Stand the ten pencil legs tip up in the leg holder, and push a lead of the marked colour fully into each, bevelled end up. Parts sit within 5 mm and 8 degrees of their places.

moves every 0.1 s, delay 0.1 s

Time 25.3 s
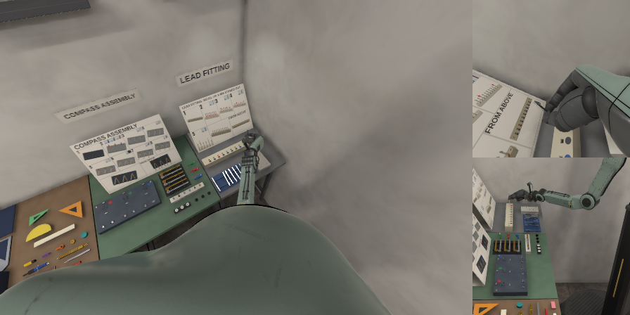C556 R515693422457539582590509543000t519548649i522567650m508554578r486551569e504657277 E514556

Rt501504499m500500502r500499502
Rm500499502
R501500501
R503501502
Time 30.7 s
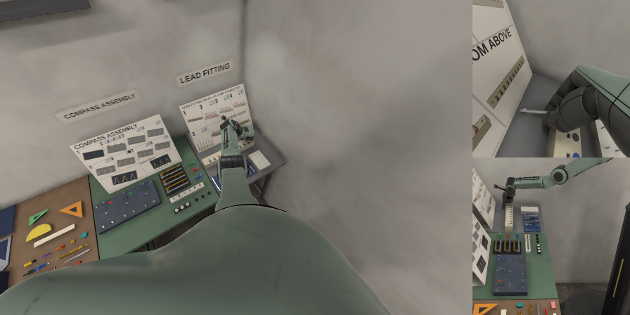C556 R510709432493597523592497538000t519545649i522567651m508553590r486548580e494625324 E514556

Rt501510496i502490496m500499496r500500496
Rt501511496i502490496
Rm500500496r500500496
R500499500m500500496r500500497
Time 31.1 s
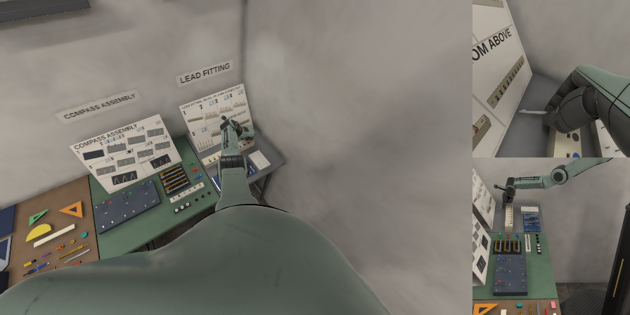C556 R510709432493597523592497538000t519546648i522565650m508552586r486549576e494625323 E514556

R501493499501499501500m500500496r500500497
R501486499502499502500m500500496r500501497
R501481496504499502500
R500478494505499502500m500500496r500501497
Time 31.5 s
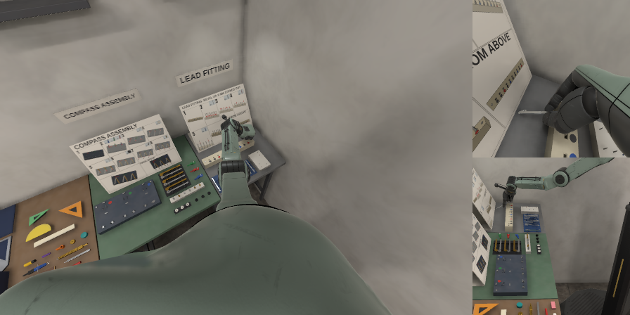C556 R510706432492597524592498539000t519546648i522565650m508552581r486549572e495629320 E514556

R497482488504499502500
R492488479503500502500m500501497r500501497
R488495468
R484499459501500501500
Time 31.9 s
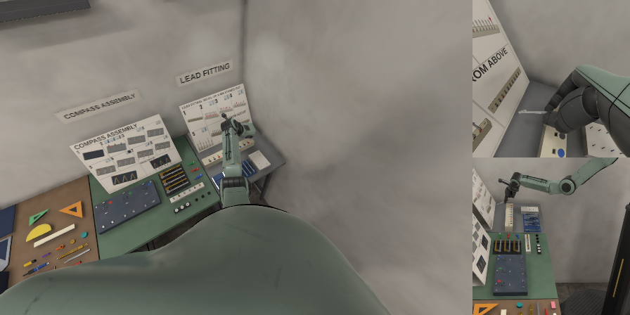C556 R508698427489595530592498540000t519546648i522565650m508553577r486550569e495640308 E514556

R481500454501499501500
R481501452501500501500
R481501452501500501500
R481502452501500501500
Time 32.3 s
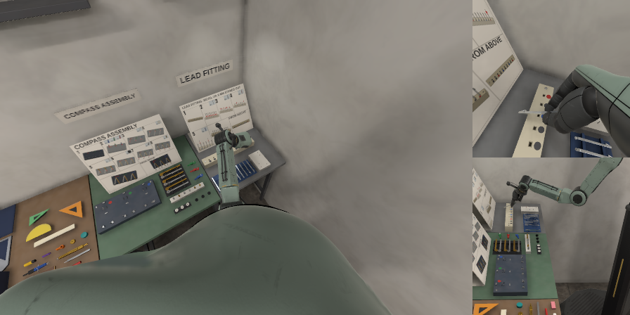C556 R501698408488594532592499540000t519546648i522565650m508553576r486551568e494652288 E514556

R481501452501500501500
R481501452501500501500
R481503452
R480507453500500501500
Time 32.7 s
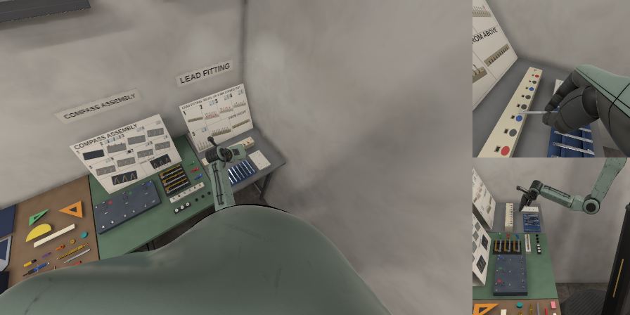C556 R493698387486593535592499540000t519546648i522565650m508553576r486551568e494659268 E514556

R480510454t502509497m500501499r500501500
R480514455
R481517457
R484517463500499501500
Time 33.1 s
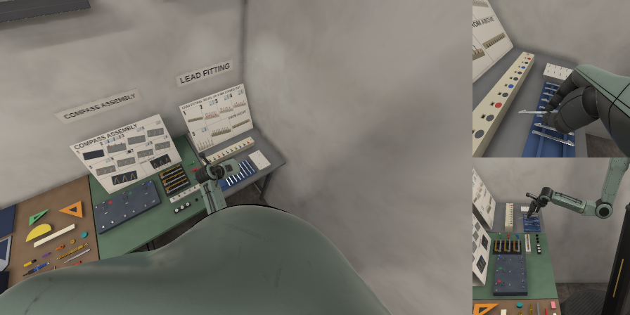C556 R484701366486593535592499540000t519546648i522565650m508554576r486551568e498662251 E514556

R487517472
R492518484
R497518494499500500500
R499515499
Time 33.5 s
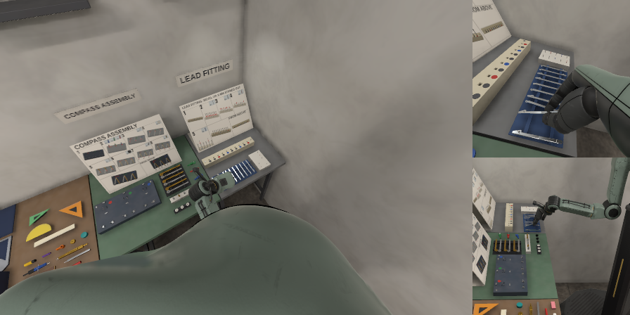C556 R478709354485592536592499540000t519546648i522565650m508554575r486552568e502662242 E514556

R500510500
R500506500
R500505500
R500504500
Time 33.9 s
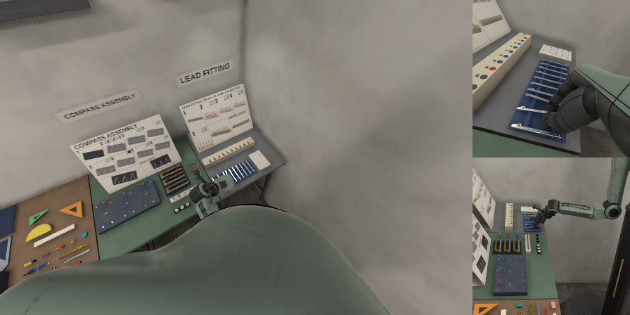C556 R478713353485593535592499540000t520546648i522565650m508554575r486552568e502662242 E514556

hold
hold
R500502500
Rt502507498i501492497
Rt500502499i500497499
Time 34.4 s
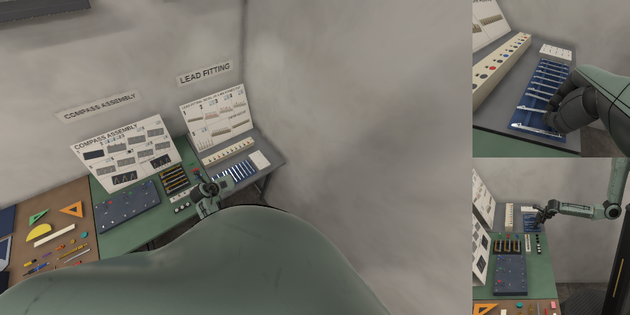C556 R478714354485592535592500540000t520546648i522565650m508554575r486552568e502662242 E514556

Rt500499500i500501500
hold
R500501500t500499500
Rt500498500i500500499
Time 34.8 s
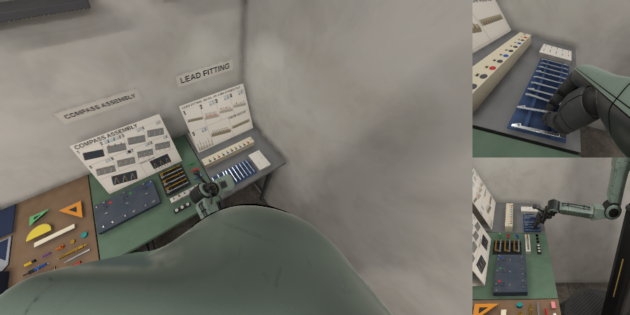C556 R478714354485592535592499540000t520546648i522568651m508554575r486552568e502662242 E514556

Rt500497500i500502499
Rt500496501i500502500
R500500500t500496501
R500496501
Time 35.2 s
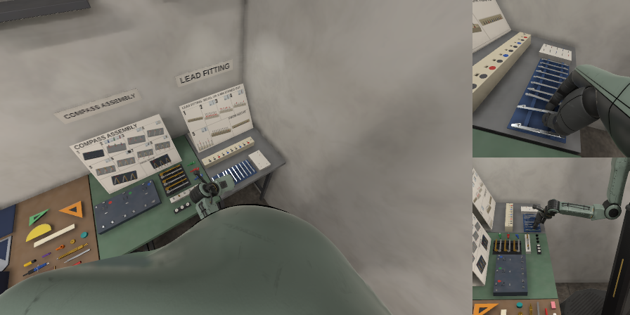C556 R478714354485593535592499540000t520545647i522569650m508554575r486552568e502662242 E514556

R499491502499500500500t499497500
R498491503495500498500t499500500i500501500m500500502r500498504
R497494505491499495500i499501500m500498509r500499506
R496497507487499493500m500499506r500499506
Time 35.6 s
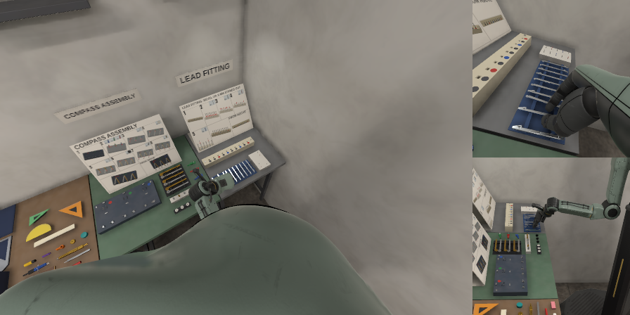C556 R478711354486594532592500540002t519541648i522570650m508554576r486551569e501662244 E514556

R496499508484499492500m500499508r500499506
R496499508483499492500m500500506r500499505
R496499507484499492500m500500506r500499504
R496499507484499492500
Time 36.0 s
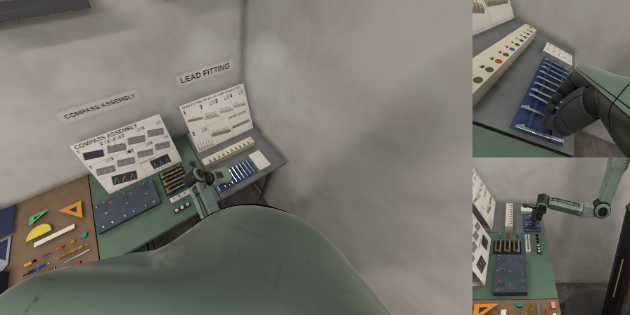C556 R477711356497599510591498542000t519542648i521571650m508552586r487549577e493661258 E514556

R496499508484499491500
R496500508483498491500r500500501
R495500507484498493500
R497500506488499494500
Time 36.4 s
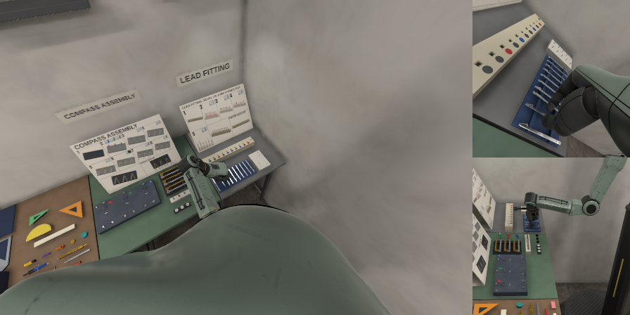C556 R476710358510598486590497544001t519542648i521571650m508553589r487549579e485657273 E514556

R498500504491500496500
R499500501495500498500
hold
hold
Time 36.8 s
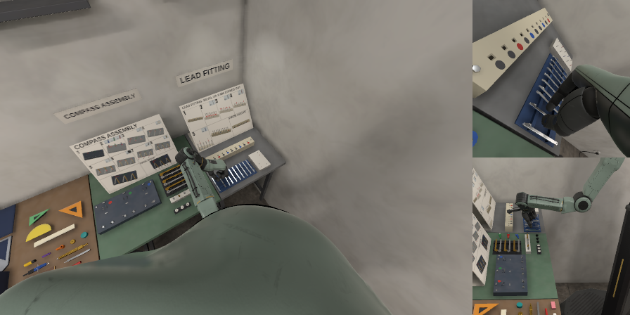C556 R475710359517594472589498545001t519542648i521571650m508553589r487549580e480653282 E514556

hold
R500504501
R501508501
R501509500
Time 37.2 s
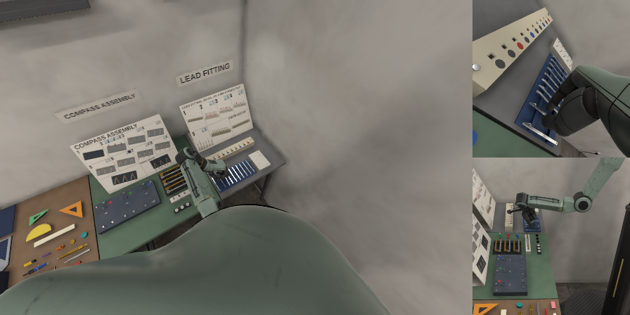C556 R475711359517594472589498545001t519542648i521571650m508553589r487549580e480653282 E514556

R500508500
R500505500
Ri500498500
Rt500504500i500495500
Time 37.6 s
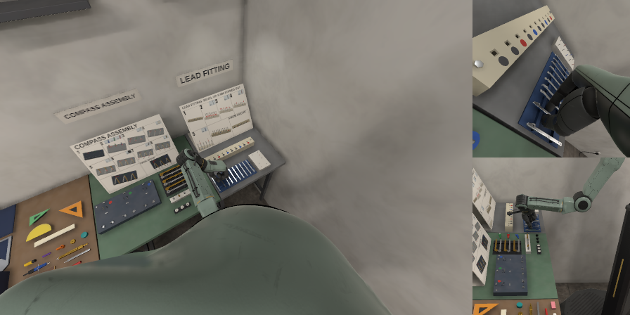C556 R475713360517595472589497545000t519542648i521570650m508553589r487549580e480653283 E514556

hold
Ri501494500
Rt500503500i501494499
Rt500501500i500497499
